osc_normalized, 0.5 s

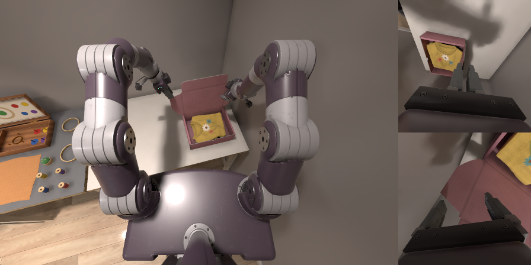R 594 -158 1027, 69 13 -71, -63 60 -50, 90. L 540 145 1052, 7 -30 -95, 97 24 0, 14. Base. Head 0 62. Camera 8 0 1647, 47 0 -88, 0 -100 0

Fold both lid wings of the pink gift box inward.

[0.084, 0.001, -0.092, -0.014, 0.004, 0.014, -0.92, -0.002, -0.053, -0.200, 0.000, 0.000, 0.000, 0.70, 0.000, 0.000, 0.000, 0.000, 0.000]
